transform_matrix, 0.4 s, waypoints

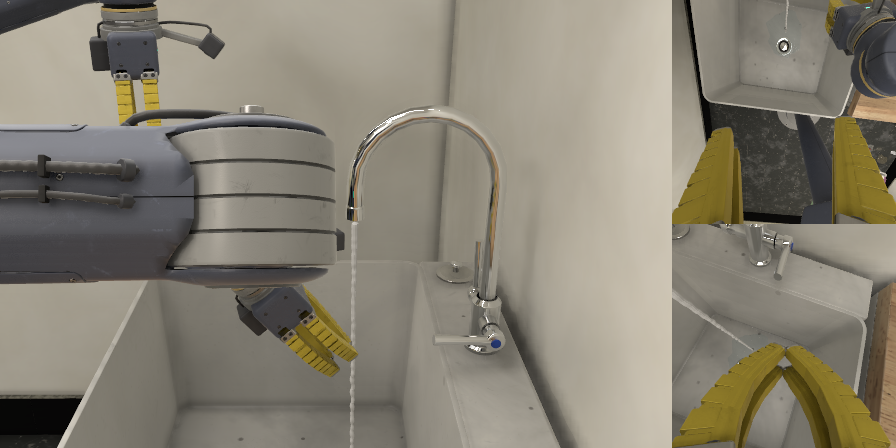R 632 -72 58, 61 -5 -79, -8 -100 0, 0. L 434 107 293, 0 0 -100, -9 -100 0, 110. Camera 379 -762 562, 31 86 -40, 94 -33 0
right matrix: 0.790 -0.078 0.608 0.632 -0.059 -0.997 -0.051 -0.072 0.610 0.004 -0.792 0.058; gripper: 0.000
left matrix: 0.996 -0.088 -0.001 0.434 -0.088 -0.996 0.000 0.107 -0.001 0.000 -1.000 0.293; gripper: 0.110

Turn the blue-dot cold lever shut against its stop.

right matrix: 0.669 -0.068 0.740 0.720 -0.046 -0.998 -0.050 -0.063 0.741 0.000 -0.671 0.008
left matrix: 0.996 -0.088 -0.001 0.434 -0.088 -0.996 -0.001 0.107 -0.001 0.002 -1.000 0.292
